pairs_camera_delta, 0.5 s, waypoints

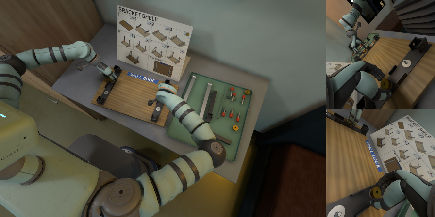R -1 -75 879, 7 39 92, -16 -90 40, 33, tips 13 17 104, 21 62 106, 6 62 105. L -299 -170 935, 4 37 93, -90 -39 20, 33, tips 13 -17 105, 20 -62 106, 6 -62 105. Base. Camera 833, -5 -38 -92

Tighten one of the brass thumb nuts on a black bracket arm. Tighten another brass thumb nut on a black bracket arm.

R: position x=+2 y=-2 z=+0 rotation rx=-2.8 ry=-21.4 rz=-50.5 thumb thumb_x=+0 thumb_y=+0 thumb_z=+0 index index_x=+0 index_y=+0 index_z=+0 middle middle_x=+0 middle_y=+0 middle_z=+0 | L: position x=+1 y=+1 z=+1 rotation rx=-2.6 ry=-19.8 rz=-49.5 grip=+1 thumb thumb_x=+0 thumb_y=+0 thumb_z=+0 index index_x=+0 index_y=+0 index_z=+0 middle middle_x=+0 middle_y=+0 middle_z=+0 | base forward=+0 left=+0 turn_left=+0.0
